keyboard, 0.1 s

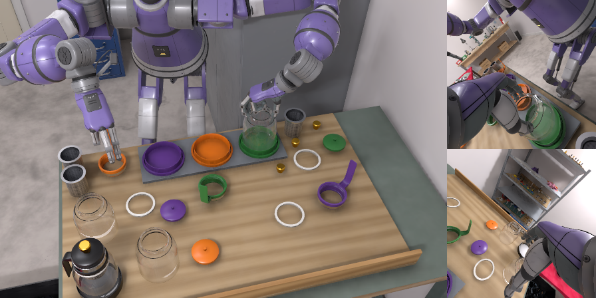R -283 849 797, 0 100 0, 39 -1 -92, 96, tips 15 -12 123, 23 106 124, 6 106 125, -10 40 67. L 109 969 1023, 0 100 0, 99 0 -11, 60, tips 15 -10 124, 24 -85 125, 6 -85 125, -10 -42 56. Base. Camera 1125, 0 74 67, 100 0 0

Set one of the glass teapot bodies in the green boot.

R> x4 L> x13 thumb 0 13 1 index 1 -5 0 middle 0 -5 1
